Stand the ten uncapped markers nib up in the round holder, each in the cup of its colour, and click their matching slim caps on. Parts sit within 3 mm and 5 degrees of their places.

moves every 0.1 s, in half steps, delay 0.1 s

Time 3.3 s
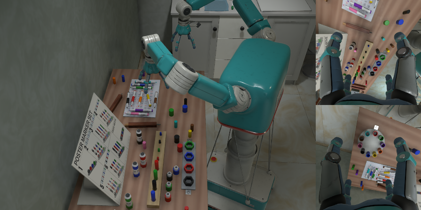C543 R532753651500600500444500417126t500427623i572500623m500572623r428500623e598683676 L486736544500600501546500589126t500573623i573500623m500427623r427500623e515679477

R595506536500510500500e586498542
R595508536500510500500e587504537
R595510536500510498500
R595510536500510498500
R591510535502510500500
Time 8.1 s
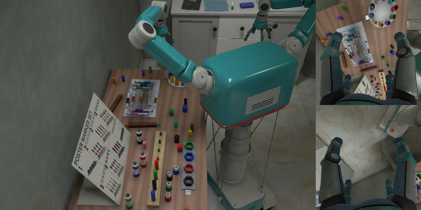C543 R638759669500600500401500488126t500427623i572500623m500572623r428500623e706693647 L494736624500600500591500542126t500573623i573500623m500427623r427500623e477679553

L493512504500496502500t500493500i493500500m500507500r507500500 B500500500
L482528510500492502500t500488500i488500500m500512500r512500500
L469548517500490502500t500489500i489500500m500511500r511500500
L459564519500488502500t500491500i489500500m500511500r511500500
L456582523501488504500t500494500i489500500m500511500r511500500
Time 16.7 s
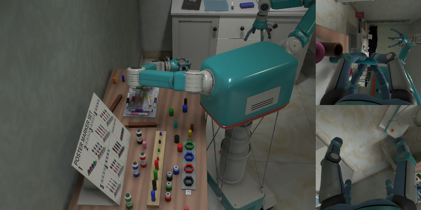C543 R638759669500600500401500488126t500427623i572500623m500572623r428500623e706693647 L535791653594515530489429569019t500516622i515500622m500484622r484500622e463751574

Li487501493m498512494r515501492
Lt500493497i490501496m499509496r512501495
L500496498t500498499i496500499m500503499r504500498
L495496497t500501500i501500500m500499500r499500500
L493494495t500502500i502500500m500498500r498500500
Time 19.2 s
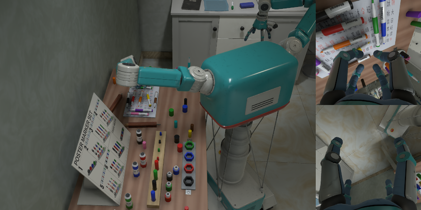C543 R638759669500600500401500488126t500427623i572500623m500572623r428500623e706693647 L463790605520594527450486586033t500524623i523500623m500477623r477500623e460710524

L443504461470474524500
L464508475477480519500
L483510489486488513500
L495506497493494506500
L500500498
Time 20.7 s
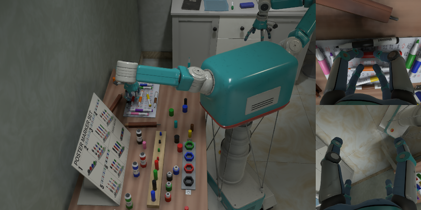C543 R638759669500600500401500488126t500427623i572500623m500572623r428500623e706693647 L452807597500600507436495577033t500524623i523500623m500477623r477500623e458713534

L506510499
L506506499
L504502497
hold
Li501500501
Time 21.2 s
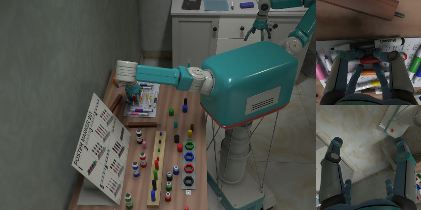C543 R638759669500600500401500488126t500427623i572500623m500572623r428500623e706693647 L453810597500600507436494577033t500524623i523500623m500477623r477500623e458713535

L500498500
hold
Lt500495499i496500500m500503500r503500500
L500500500t500494500i495500500m500504501r504500501
L500504500i495500500m500504500r504500500
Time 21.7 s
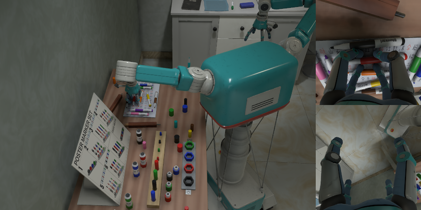C543 R638759669500600500401500488126t500427623i572500623m500572623r428500623e706693647 L453810597500600507436494577030t500521623i522500623m500478623r478500623e458713535

Lt500495500i495500500m500505500r505500500
Li495500500m500505500r506500500
Lt500500499i495500500m500500501r501500500
Lt500496498i496500498m500504498r505500497
L500502500t500491496i490500495m500511495r512500494
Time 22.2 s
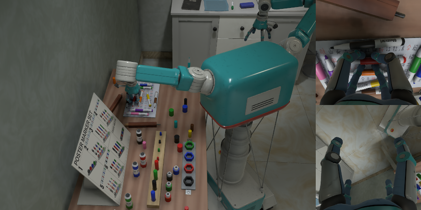C543 R638759669500600500401500488126t500427623i572500623m500572623r428500623e706693647 L453810597500600507436494577024t500518623i518500624m500481624r481500624e458713535

L502498500t500487494i485500492m500517492r517500491
L502480500i485500492m500516492
L502462502500498498500
L514448507496492493500
L530442516489486488500m500514493
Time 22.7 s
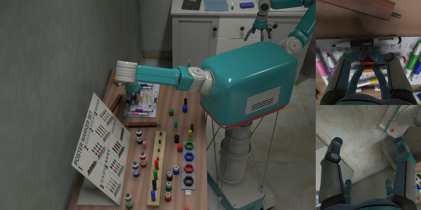C543 R638759669500600500401500488126t500427623i572500623m500572623r428500623e706693647 L453806597501600507436495576019t500516623i516500622m500483622r483500622e458712533

L544446526481478479500
L553452532476470472500
L560458535475466468500
L560458535475466468500
L560460533473466469500
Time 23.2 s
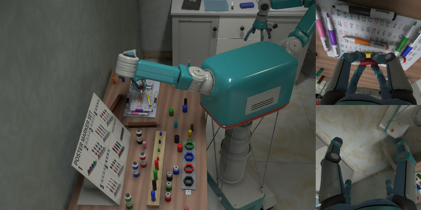C543 R638759669500600500401500488126t500427623i572500623m500572623r428500623e706693647 L466793604521597493422521559019t500516623i516500622m500483622r483500622e458709542

L560462535473466469500
L562466534475466468500
L562466534475466468500
L564470534473466469500
L566472535475466468500
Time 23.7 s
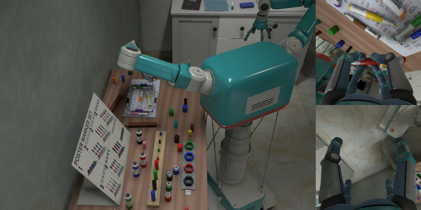C543 R638759669500600500401500488126t500427623i572500623m500572623r428500623e706693647 L485782615556581483421559519019t500516623i516500622m500483622r483500622e460711558

L566476535475466468500
L566480533475466468500
L568482535475466468500
L568486535475466468500e506514527
L568490535475466468500e506516527
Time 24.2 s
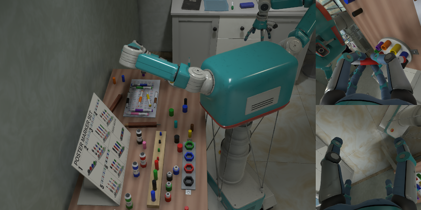C543 R638759669500600500401500488126t500427623i572500623m500572623r428500623e706693647 L502777624580559487440578484019t500516623i516500622m500483622r483500622e460715565

L571494537473466469500e502524522
L570498535473466469500
L570498535475466468500
L570500535475466468500
L570500535475466468500
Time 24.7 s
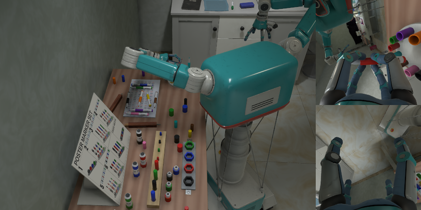C543 R638759669500600500401500488126t500427623i572500623m500572623r428500623e706693647 L521775635595531504475583450019t500516623i516500622m500483622r483500622e461721571

L568500531478466470500
L559502527478470474500
L536510515484478481500
L511516504489486488500
L500512498494492493500
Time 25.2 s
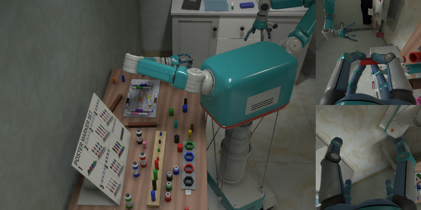C543 R638759669500600500401500488126t500427623i572500623m500572623r428500623e706693647 L537776643596509527512572432019t500516623i516500622m500483622r483500622e461731573

hold
L502498498
hold
L500500498
L502506502499500504500
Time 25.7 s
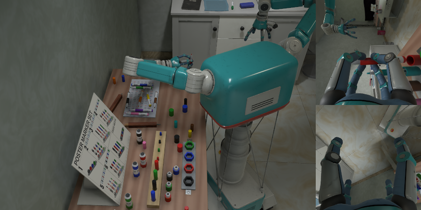C543 R638759669500600500401500488126t500427623i572500623m500572623r428500623e706693647 L537778643595507530517570431019t500516623i516500622m500483622r483500622e461734573

L503514505497500507500
L503522505497500505500
L502528500
L500534498
L502536498
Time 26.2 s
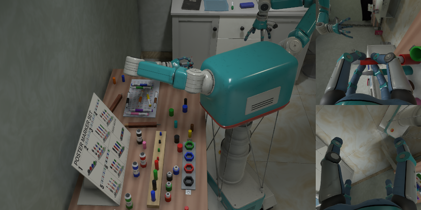C543 R638759669500600500401500488126t500427623i572500623m500572623r428500623e706693647 L537785644595511530514569429019t500516623i516500622m500483622r483500622e462736575

L502530500
L500520500i486501493m499515492r515501492
L500510498
hold
Li486501494m499514493r515501493
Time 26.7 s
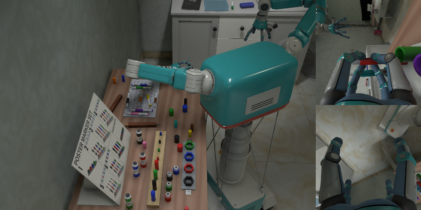C543 R638759669500600500401500488126t500427623i572500623m500572623r428500623e706693647 L537791644595511530514569429019t500516623i516500622m500483622r483500622e462741576

Li486501493m499514493r515501493
Lt500492496i489501495m499511495r511501495
Lt500497499i496500499m500504499r504500499
L496496499t500501500i501500500m500499500r499500500
L491494496t500502500i502500500m500498500r498500500
L489490494t500503499i503500499m500497499r497500499
L482484493t500504499i504500499m500496499r496500499
L473478489500502502500t500505500i505500500m500495500r496500500e494474489
